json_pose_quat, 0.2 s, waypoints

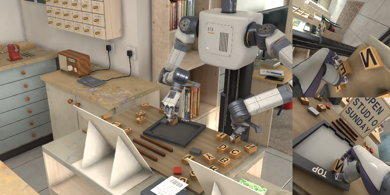R 405 -61 47, 0 1 -100, 99 17 0, 25, tips 15 19 124, 15 74 125, 6 45 63, -10 43 56, -22 41 51. L 340 259 37, 0 -38 -93, 100 0 0, 27, tips 15 -17 125, 15 -76 125, 6 -44 74, -10 -40 66, -21 -40 60. Base. Camera 1596 930 825, -65 -65 -39, -70 72 -2
{"right": {"position": [0.405, -0.061, 0.047], "rotation": [0.001, -0.646, -0.764, -0.003], "gripper": 0.025, "thumb": [0.015, 0.019, 0.124], "index": [0.015, 0.074, 0.125], "middle": [0.006, 0.045, 0.063], "ring": [-0.010, 0.043, 0.056], "little": [-0.022, 0.041, 0.051]}, "left": {"position": [0.340, 0.259, 0.037], "rotation": [0.137, 0.693, 0.695, -0.135], "gripper": 0.027, "thumb": [0.015, -0.017, 0.125], "index": [0.015, -0.076, 0.125], "middle": [0.006, -0.044, 0.074], "ring": [-0.010, -0.040, 0.066], "little": [-0.021, -0.040, 0.060]}, "base": [0.000, 0.000, 0.000]}

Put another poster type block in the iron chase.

{"right": {"position": [0.405, -0.062, 0.046], "gripper": 0.023, "index": [0.015, 0.075, 0.125], "middle": [0.006, 0.045, 0.062], "ring": [-0.011, 0.042, 0.057], "little": [-0.021, 0.041, 0.051]}, "left": {"position": [0.340, 0.258, 0.036], "gripper": 0.012, "thumb": [0.015, -0.019, 0.125], "index": [0.015, -0.073, 0.125], "middle": [0.007, -0.044, 0.075], "ring": [-0.010, -0.040, 0.067]}}
